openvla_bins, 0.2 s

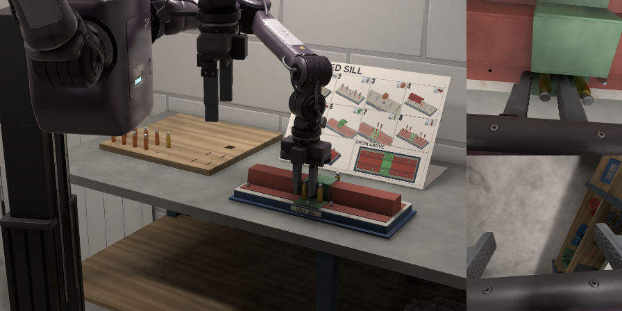R -23 -85 1270, 0 94 34, 18 -33 93, 110. L 168 80 1831, 0 94 33, 83 18 -52, 27. Base. Camera 746, -1 -94 -33

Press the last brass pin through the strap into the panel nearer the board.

128 128 128 128 128 128 255 128 128 128 128 128 128 62 128 128 128
